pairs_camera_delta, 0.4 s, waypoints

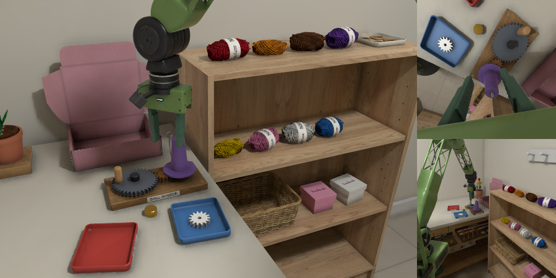R -94 7 859, 0 89 45, -92 -18 35, 54. Base. Camera 531, -1 -89 -45

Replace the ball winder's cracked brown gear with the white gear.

position x=+15 y=-34 z=+25 rotation rx=+0.1 ry=+31.6 rz=+15.9 grip=-1 | base forward=+0 left=+0 turn_left=+0.0
